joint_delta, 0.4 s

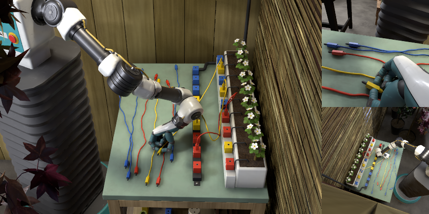R joints -28 61 68 90 -95 -121, 16 -566 1, -43 -9 -90, -20 98 0, 2, tips 18 32 106, 19 55 109, 7 43 71, -10 40 63, -21 39 57. Torso joints 439. Base. Camera -976 -1199 1242, 65 40 -65, 50 -86 -4

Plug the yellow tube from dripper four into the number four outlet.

R430590579608536546498t500507496i502490494m500500499r500501499l500501499
